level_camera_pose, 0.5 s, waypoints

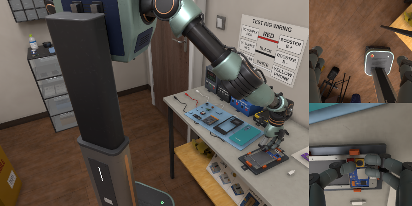R 472 753 750, 0 100 0, 90 0 43, 13, tips 0 -16 130, 12 14 131, -12 14 131. L -235 524 1420, 0 100 0, 89 0 -45, 126, tips 0 75 145, 12 -74 147, -12 -74 147. Base. Camera 775, -3 54 84, 100 6 0
R618688437500600500590500543013t500500500i500500500m500500500 L441631605500600500589500455126t500500500i500500500m500500500 B500500500

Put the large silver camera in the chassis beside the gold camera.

R618687437500600500590500543016t500499500i500501499m500501499
